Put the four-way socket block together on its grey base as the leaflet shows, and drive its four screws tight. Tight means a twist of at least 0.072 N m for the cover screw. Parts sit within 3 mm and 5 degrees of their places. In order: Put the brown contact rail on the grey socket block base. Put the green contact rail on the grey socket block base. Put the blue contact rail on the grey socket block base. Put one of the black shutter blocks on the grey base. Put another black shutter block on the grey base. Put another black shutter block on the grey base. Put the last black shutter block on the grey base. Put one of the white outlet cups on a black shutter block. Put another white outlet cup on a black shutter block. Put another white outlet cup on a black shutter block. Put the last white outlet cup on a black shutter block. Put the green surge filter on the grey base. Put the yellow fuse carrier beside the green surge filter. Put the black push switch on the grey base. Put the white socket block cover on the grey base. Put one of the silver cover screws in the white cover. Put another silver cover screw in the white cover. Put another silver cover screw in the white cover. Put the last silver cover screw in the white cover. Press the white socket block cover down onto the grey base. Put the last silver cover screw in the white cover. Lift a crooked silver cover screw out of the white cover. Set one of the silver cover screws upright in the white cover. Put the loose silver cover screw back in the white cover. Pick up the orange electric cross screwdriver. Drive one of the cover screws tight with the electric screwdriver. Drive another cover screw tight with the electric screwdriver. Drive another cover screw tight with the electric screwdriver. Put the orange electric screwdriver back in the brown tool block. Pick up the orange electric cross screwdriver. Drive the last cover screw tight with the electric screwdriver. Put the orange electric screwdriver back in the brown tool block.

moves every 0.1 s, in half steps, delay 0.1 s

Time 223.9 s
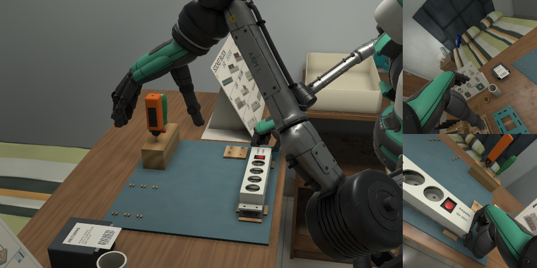C527 R546687579500600499402500522000t518535606i519554608m506544567r490541559l479541554e641596593 L480580420500600500598500479096t515512623i521394624m504394625r487393622l472396602e542590367

R500496500
R500492500
R500492500
hold
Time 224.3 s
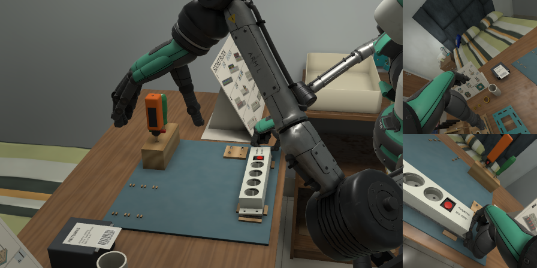C527 R546686579500600499402500522000t518535606i519554608m506544567r490541559l479541554e641596593 L480580420500600500598500479096t515512623i521394624m504394625r487393622l472396602e542590367

R498498501
R497500503
R497504503
R498506501
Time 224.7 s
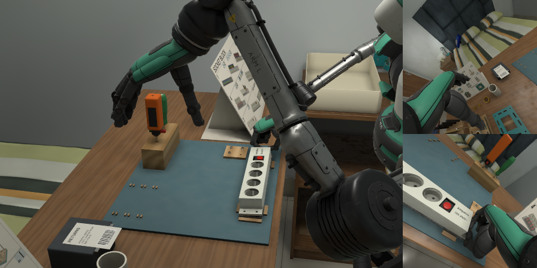C527 R545686579500600500402500522000t518535606i519554608m506544567r490541559l479541554e641596593 L480580420500600500598500479096t515512623i521394624m504394625r487393622l472396602e542590367

R500506500
hold
hold
hold
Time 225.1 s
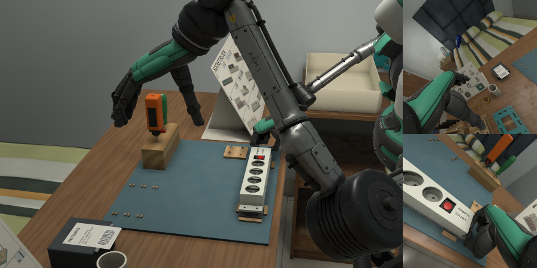C527 R545686579500600499402500522000t518535606i519554608m506544567r490541559l479541554e640596593 L480580420500600500598500478096t515512623i521394624m504394625r487393622l472396602e542590367

R500502500
R500504500
hold
R500502500
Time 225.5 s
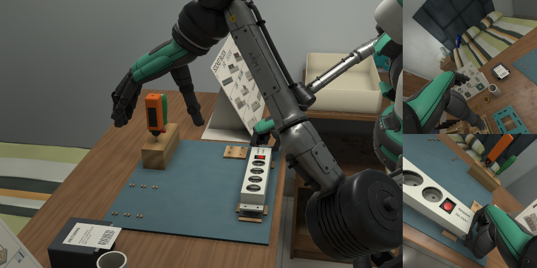C527 R545687579500600499402500522000t517535606i519554608m506544567r490541559l479541554e640596593 L480580420500600500598500479096t515512623i521394624m504394625r487393622l472396602e542590367

hold
hold
hold
R500504500
hold
